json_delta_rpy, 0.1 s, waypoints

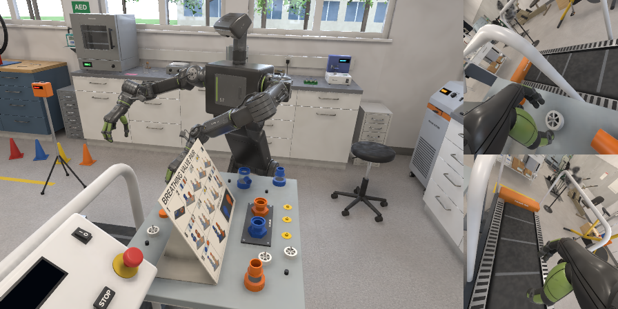R 454 -364 181, 1 3 -100, 99 -15 1, 64, tips 15 7 124, 24 86 126, 6 86 125, -10 41 66, -22 39 59. L 458 -30 52, -1 1 -100, -95 31 1, 53, tips 15 -13 124, 23 -81 126, 6 -81 126, -10 -40 66, -22 -39 60. Base. Camera 1289 674 692, -79 -44 -43, -50 87 3

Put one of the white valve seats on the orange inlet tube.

{"right": {"position": {"x": -0.1, "y": 0.3, "z": -0.8}, "rotation": {"roll": 0.2, "pitch": 0.2, "yaw": 0.0}, "thumb": {"thumb_x": 0.1, "thumb_y": 0.0, "thumb_z": 0.0}, "index": {"index_x": 0.0, "index_y": 0.2, "index_z": 0.0}, "middle": {"middle_x": 0.0, "middle_y": 0.2, "middle_z": 0.0}, "ring": {"ring_x": 0.0, "ring_y": 0.1, "ring_z": -0.3}, "little": {"little_x": 0.2, "little_y": 0.0, "little_z": 0.0}}, "left": {"position": {"x": -1.9, "y": -6.8, "z": -20.0}, "rotation": {"roll": 0.0, "pitch": -0.2, "yaw": 0.0}, "grip": 0.48, "thumb": {"thumb_x": -0.1, "thumb_y": -3.0, "thumb_z": 0.0}, "index": {"index_x": 0.0, "index_y": 2.1, "index_z": 0.0}, "middle": {"middle_x": 0.0, "middle_y": 2.7, "middle_z": -0.1}, "ring": {"ring_x": -0.1, "ring_y": 0.6, "ring_z": -0.2}, "little": {"little_x": 0.5, "little_y": -0.3, "little_z": -0.4}}, "base": {"forward": 0.1, "left": -0.2, "turn_left": 0.0}}
